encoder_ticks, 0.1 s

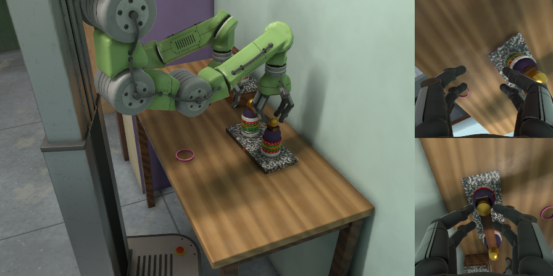R joints -32 -4 58 55 126 140 -33, 459 41 947, 0 0 -100, -98 -20 0, 32, tips 19 -24 146, 18 24 146, -18 24 146, -18 -24 146. L joints -8 -45 56 104 114 154 -75, 320 167 940, 0 0 -100, 95 -30 0, 65, tips 18 41 146, 18 -40 146, -18 -41 147, -18 40 147. Torso joints 785. Base. Camera 202 -999 1617, 5 82 -58, 100 -7 -2
1681,2001,2713,2669,3483,3637,1675,32,19,-24,146,18,24,146,-18,24,146,-18,-24,146,1963,1536,2687,3231,3349,3805,1190,65,18,41,146,18,-40,146,-18,-41,147,-18,40,147,785,0,0,2048

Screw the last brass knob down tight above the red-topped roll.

1678,1956,2777,2635,3502,3611,1384,32,19,-24,146,18,25,146,-18,23,146,-18,-24,146,1962,1537,2687,3232,3349,3804,1191,66,18,41,146,18,-41,146,-18,-40,147,-18,40,146,785,0,0,2048
